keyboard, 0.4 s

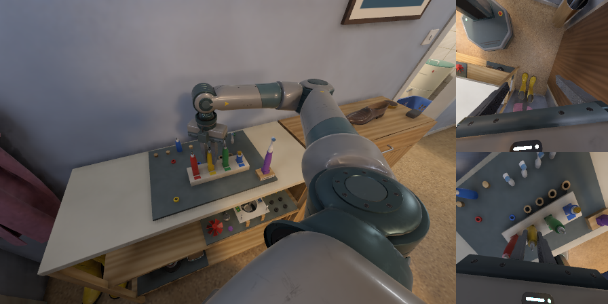R -69 498 469, 0 100 -1, 95 0 -32, 25. L -634 335 -116, 0 100 0, -72 0 -70, 128. Base. Head -44 44. Camera 592, 0 70 72, 100 0 0

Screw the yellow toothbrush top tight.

R> f1 e16 x25
